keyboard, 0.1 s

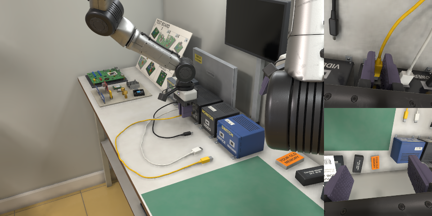R 274 330 657, -23 96 18, -62 -28 73, 94. L 62 555 1041, 0 100 0, -39 0 92, 14. Base. Camera 604, -2 45 89, 100 5 0

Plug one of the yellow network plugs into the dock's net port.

L> d5 w2 x14
